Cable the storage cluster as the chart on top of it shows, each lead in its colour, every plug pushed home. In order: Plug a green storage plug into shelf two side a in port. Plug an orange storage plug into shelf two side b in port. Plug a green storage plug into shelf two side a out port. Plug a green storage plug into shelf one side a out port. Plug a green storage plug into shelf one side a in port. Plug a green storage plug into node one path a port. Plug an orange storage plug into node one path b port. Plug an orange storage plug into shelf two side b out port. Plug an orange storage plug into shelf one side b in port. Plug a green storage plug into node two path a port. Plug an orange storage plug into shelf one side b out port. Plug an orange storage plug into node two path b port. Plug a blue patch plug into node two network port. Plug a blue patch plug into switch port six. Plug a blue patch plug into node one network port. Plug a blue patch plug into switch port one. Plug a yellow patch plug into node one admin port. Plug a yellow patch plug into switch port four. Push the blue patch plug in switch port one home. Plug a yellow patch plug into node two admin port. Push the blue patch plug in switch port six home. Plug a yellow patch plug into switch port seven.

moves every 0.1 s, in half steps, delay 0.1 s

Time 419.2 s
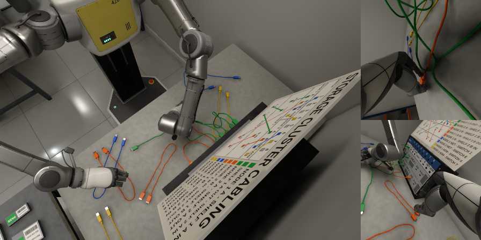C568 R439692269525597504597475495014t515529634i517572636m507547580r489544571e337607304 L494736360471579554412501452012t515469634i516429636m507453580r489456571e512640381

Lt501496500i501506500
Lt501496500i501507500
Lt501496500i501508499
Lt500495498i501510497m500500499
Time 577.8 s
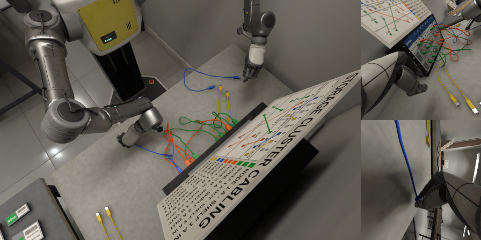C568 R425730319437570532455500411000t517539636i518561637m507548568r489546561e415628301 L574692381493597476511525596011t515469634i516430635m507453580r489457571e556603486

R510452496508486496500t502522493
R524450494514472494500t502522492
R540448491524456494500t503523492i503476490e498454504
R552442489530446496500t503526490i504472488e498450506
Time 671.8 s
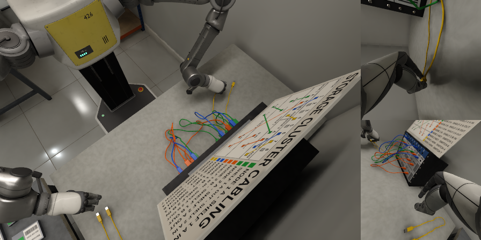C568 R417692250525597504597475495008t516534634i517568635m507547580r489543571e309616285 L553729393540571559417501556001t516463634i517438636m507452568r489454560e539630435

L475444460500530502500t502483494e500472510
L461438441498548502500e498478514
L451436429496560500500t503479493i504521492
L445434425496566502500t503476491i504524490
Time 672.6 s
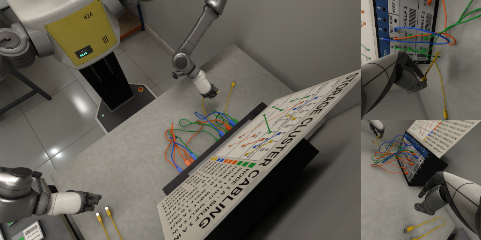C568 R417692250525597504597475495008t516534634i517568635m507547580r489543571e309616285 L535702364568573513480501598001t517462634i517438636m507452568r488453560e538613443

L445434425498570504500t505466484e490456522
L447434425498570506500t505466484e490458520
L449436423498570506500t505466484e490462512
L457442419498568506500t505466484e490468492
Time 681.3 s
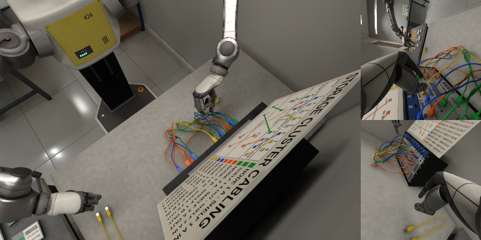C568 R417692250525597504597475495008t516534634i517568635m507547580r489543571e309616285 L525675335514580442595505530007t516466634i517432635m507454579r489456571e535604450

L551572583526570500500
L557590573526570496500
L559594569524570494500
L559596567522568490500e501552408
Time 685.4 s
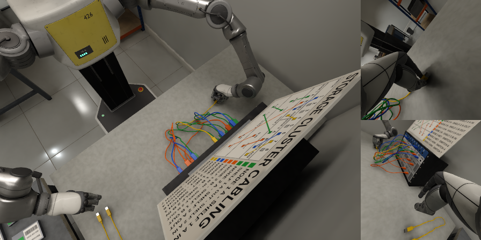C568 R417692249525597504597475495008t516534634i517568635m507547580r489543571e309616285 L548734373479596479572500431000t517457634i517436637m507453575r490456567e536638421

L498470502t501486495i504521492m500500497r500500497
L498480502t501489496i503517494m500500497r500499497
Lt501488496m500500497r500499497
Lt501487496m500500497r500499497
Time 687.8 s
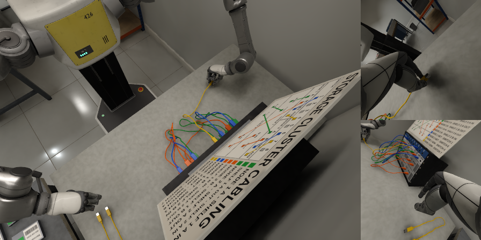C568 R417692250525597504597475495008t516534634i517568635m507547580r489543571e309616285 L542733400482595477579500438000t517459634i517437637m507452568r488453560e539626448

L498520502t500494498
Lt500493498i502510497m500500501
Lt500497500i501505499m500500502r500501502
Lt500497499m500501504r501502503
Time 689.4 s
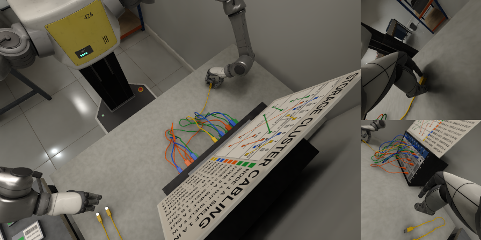C568 R418692250525597504597475495008t516534634i517568635m507547580r489543571e309616285 L542736400481595477579500438017t515473634i516426635m506453580r490456571e539629446

L500480506t501492499i501504500m500500499
L504458508t501483496i502514496m500500497r500500497
L508440510500496500500t502476493i503524493m500500496
L510432508502488500500t499506501i499498501m500500501r500500501
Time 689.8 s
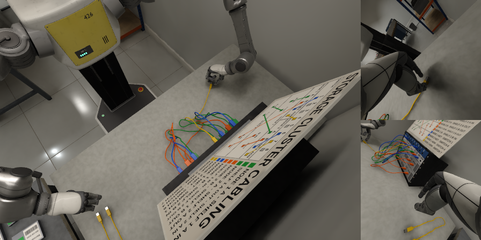C568 R417692250525597504597475495008t516534634i517568635m507547580r489543571e309616285 L542730401482596477579500439002t517462632i517434634m507453578r490456570e539626448

L512442496506472500500
L514458482508456502500
L520466474510444504500t499506501
L522464470512436504500e498490504
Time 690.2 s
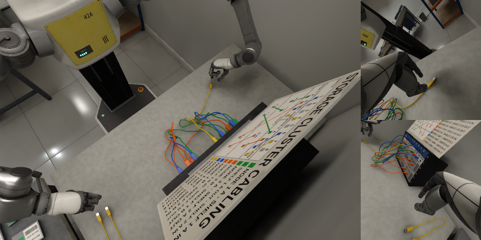C568 R417692250525597504597475495008t516534634i517568635m507547580r489543571e309616285 L547718398489597478594503466014t515471634i516428636m507453580r489456571e538620454

L522464468512432506500
L520462468510430508500
L522464470510430510500
L522464468508430510500
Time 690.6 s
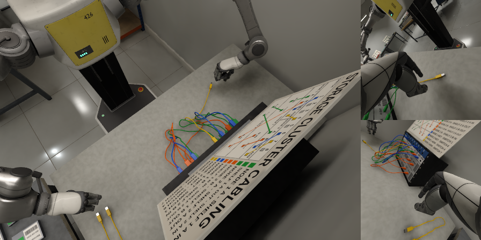C568 R417692250525597504597475495008t516534634i517568635m507547580r489543571e309616285 L551711392493598482599509511014t515471634i516428636m507453580r489456571e538618456

L524464468506432510500
L524464468504432512500e494488522
L522464470502432512500e492484526
L522464470502432512500e492484526
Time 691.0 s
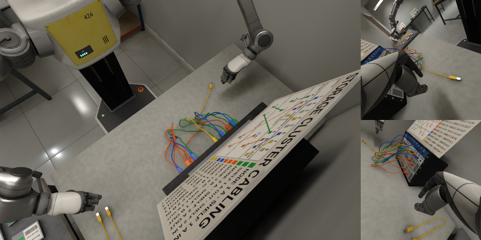C568 R417692250525597504597475495008t516534634i517568635m507547580r489543571e309616285 L556704384493599485579515559014t515471634i516428636m507453580r489456571e536615461

L522464470500432514500
L522464470496432512500
L518468474494434508500
L510474480494436504500
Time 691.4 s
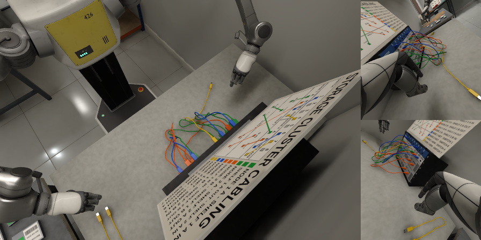C568 R417692250525597504597475495008t516534634i517568635m507547580r489543571e309616285 L562696377492598480533522592014t515471634i516428636m507453580r489456571e533611471

L496492492496442496500
L484506504500450486500
L482512510502466484500
L484508508502480488500
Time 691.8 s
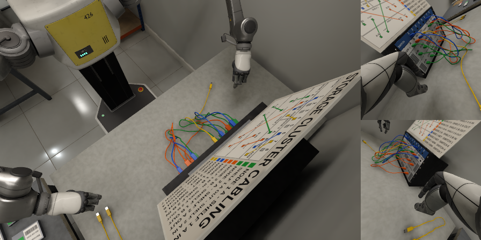C568 R417692250525597504597475495008t516534634i517568635m507547580r489543571e309616285 L561696376504598479501521598014t515471634i516428636m507453580r489456571e530609479

L482512510502482488500
L478518512504480484500
L468530520512468478500
L456538525516456472500
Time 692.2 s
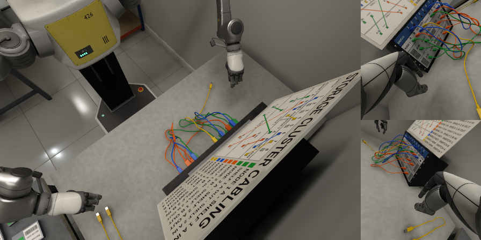C568 R417692250525597504597475495008t516534634i517568635m507547580r489543571e309616285 L558699379517597483488519597014t515471634i516428636m507453580r489456571e528612485

L448546527522448466500
L444554529525442464500
L444558531532442466500
L446558531536442467500
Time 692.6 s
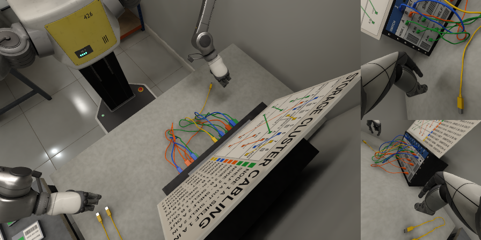C568 R417692250525597504597475495008t516534634i517568635m507547580r489543571e309616285 L548710386541591511453511588014t515471634i516428636m507453580r489456571e532618479

L450554529538448473500
L456548525536454477500
L468534518528466484500
L478522510520478490500
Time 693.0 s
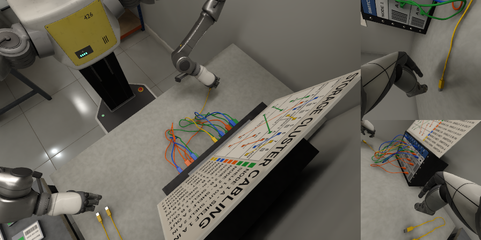C568 R417692249525597504597475495008t516534634i517568635m507547580r489543571e309616285 L539721394545574550424502565014t515471634i516428636m507453580r489456571e539637449

L488510506512488496500e499516458
Le500502478
hold
hold
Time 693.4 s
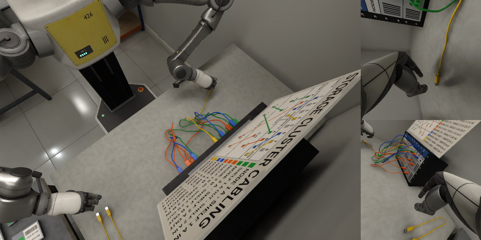C568 R417692250525597504597475495008t516534634i517568635m507547580r489543571e309616285 L537722395544570556421500561014t515471634i516428636m507453580r489456571e539639444

hold
L500500502
L500502502
hold
L500500500
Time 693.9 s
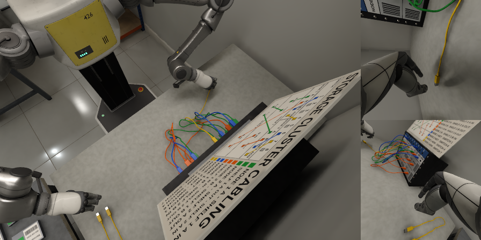C568 R417692250525597504597475495008t516534634i517568635m507547580r489543571e309616285 L537722394544570556421500561014t515471634i516428636m507453580r489456571e539639444

hold
hold
hold
L502510504500490500500
L508520504498478500500
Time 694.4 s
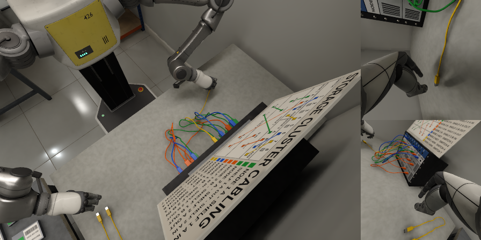C568 R417692250525597504597475495008t516534634i517568635m507547580r489543571e309616285 L537722394544570556421500561014t515471634i516428636m507453580r489456571e539639444

L510528502498468500500
L512532502500464500500
L512536504500464500500e494528468
L510536504500468500500e496514466
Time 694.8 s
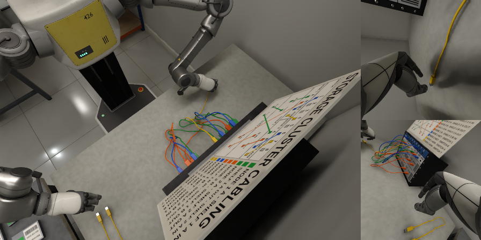C568 R417692250525597504597475495008t516534634i517568635m507547580r489543571e309616285 L539728395530571564410500543014t515471634i516428636m507453580r489456571e538645440

L506534502498480500500e496506466
L502528502498492498500e496508476
L500516502
L500506502500500500500
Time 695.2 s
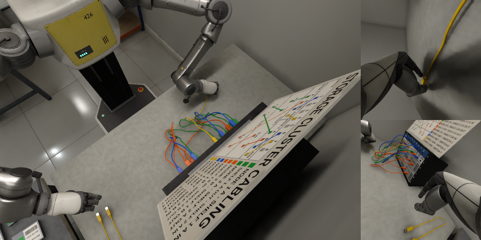C568 R417692250525597504597475495008t516534634i517568635m507547580r489543571e309616285 L540736395520571568404501528014t515471634i516428636m507453580r489456571e537647434

hold
hold
Lt500499500i500503500
Lt501495500i501506500
hold
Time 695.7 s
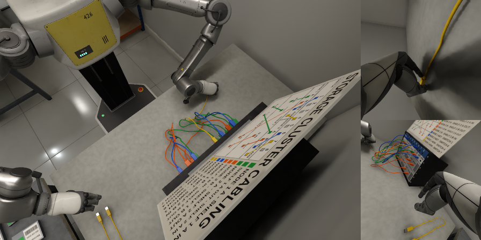C568 R417692250525597504597475495008t516534634i517568635m507547580r489543571e309616285 L540737395520571568404501527013t515471634i516429636m507453580r489456571e537648433

Li501507499
Lt500496500i501509499
L498502504t501496500
Lt501496500i501507499
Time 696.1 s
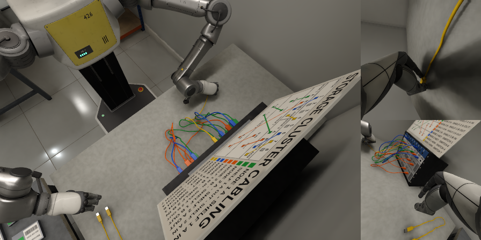C568 R417692250525597504597475495008t516534634i517568635m507547580r489543571e309616285 L540736395520571568404501527006t516466634i516433636m507453580r489456571e537648433

Lt501495500i501509499
L498502504t501495500
Lt501494500i501508499
Lt501494500i501509499
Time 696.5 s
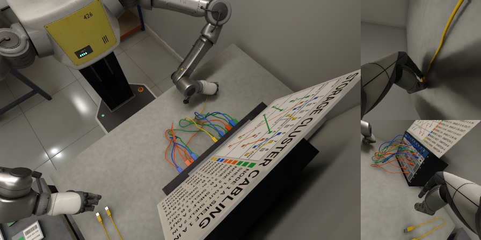C568 R417692250525597504597475495008t516534634i517568635m507547580r489543571e309616285 L540736395520571568404501527002t516463635i517437637m507453580r489456571e537648433

Lt501493498i502509497
Lt502483494i503518493m500500497r500500497
Lt503474489i505527488
L500500504t503471487i505529486m500500496r500500497
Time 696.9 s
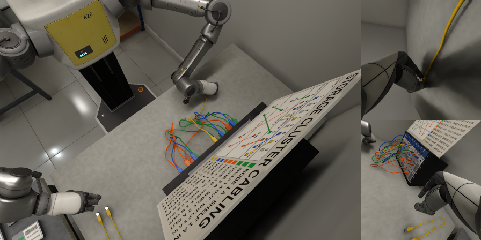C568 R417692250525597504597475495008t516534634i517568635m507547580r489543571e309616285 L540736395520571568404501527000t516462635i517439636m507453579r489456570e537648433

L498490504t503471488m500500497r500500497
L498478504t503472488i505530486m500500497r500500497e504476498
L500470502t503476490i504527488m500500497r500500497e504464488
L500470500t502484495i502519493m500500497r500500497e504466492
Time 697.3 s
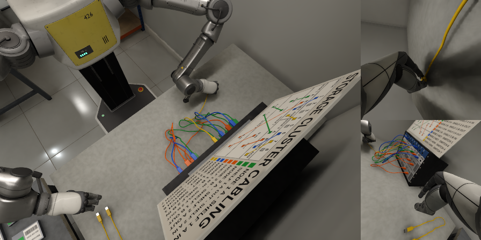C568 R417692250525597504597475495008t516534634i517568635m507547580r489543571e309616285 L540734396520571568404501528000t517461634i519440636m507453575r490456566e537646433

L500482502t502487496i502515495m500500497r500499497e502482496
Lt501487496m500500497r500499497
Lt502486495m500500497r500499497
Lt502486495m500500497
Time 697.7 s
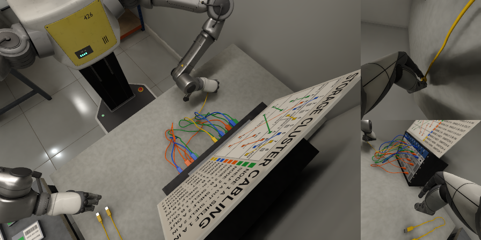C568 R417692250525597504597475495008t516534634i517568635m507547580r489543571e309616285 L540731395520571568404501528000t516462635i519439637m507453571r489455562e538641433

hold
Lt502486496m500499498r499498499
L498498502
hold
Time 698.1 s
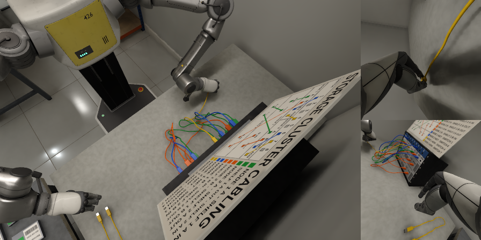C568 R417692250525597504597475495008t516534634i517568635m507547580r489543571e309616285 L540731395520571568404501528000t516462634i519439637m507452568r489454560e538641433

hold
hold
L498478500t503483494i502518493e500476488
L498458496502504502500t503482494i502519493e502452486
L494442482504514510500t504480493i503521492e502440490
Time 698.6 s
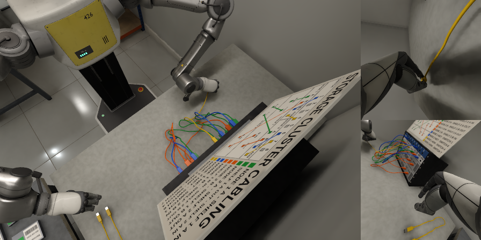C568 R417692250525597504597475495008t516534634i517568635m507547580r489543571e309616285 L540729395520571568404501528000t516462635i518440637m507452568r489453560e538639432

L485430464506528520500t503482494i502519493
L479414444512540526500i500519492
L475408432518550530500t504482494i496519492
L473406426520554532500t505478492i504522491e488424478
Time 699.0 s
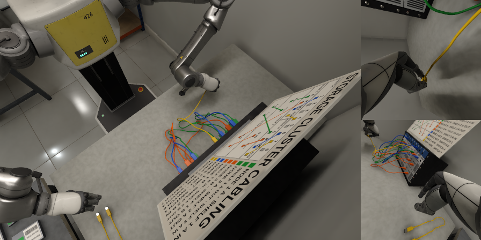C568 R417692250525597504597475495008t516534634i517568635m507547580r489543571e309616285 L537712386526569568415484549000t516462635i517440637m507452568r489453560e538621430

L471410426524554530500t505475490i505525489
L471416424526554526500t506472488i506529486
L471426426530554524500t506468486i507532484
L473434426532554522500t506466484i507535482
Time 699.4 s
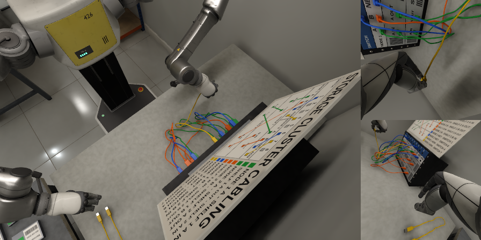C568 R417692250525597504597475495008t516534634i517568635m507547580r489543571e309616285 L531693369540563567446457573000t517462634i517440636m507452568r489453560e534607423

L471442426534556518500t507464483i508536481
L471452428534556514500t507464483
L471456428536554509500t507465483i508536480e465472426
L471458430536554505500e459474423
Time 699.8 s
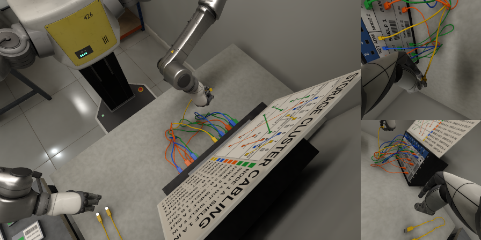C568 R417692249525597504597475495008t516534634i517568635m507547580r489543571e309616285 L526682354557553563480435573000t517461634i517440636m507452568r489453560e530602414

L469456430536556501500
L469458430536556497500
L471458432536556493500
L473458434536556489500
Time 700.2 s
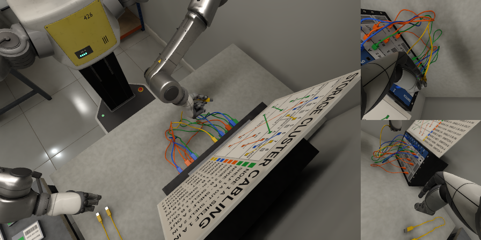C568 R417692249525597504597475495008t516534634i517568635m507547580r489543571e309616285 L521672338580538547508417555000t517461634i517440636m507452568r489453560e521596398

L473460434536554483500
L473474436532554482500
L475492440528552480500
L479530446526548480500e459522445
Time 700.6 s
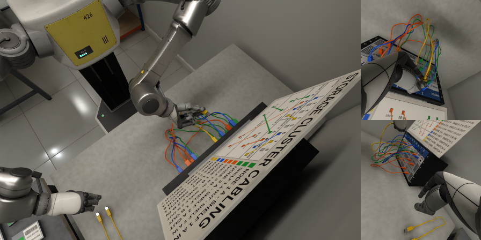C568 R417692249525597504597475495008t516534634i517568635m507547580r489543571e309616285 L515664321596520518515404526000t517461634i517440636m507452568r489453560e510594385

L485560448522542480500e465544444
L503558448512530486500e483560458
L521540452506516492500
L529522464502508498500
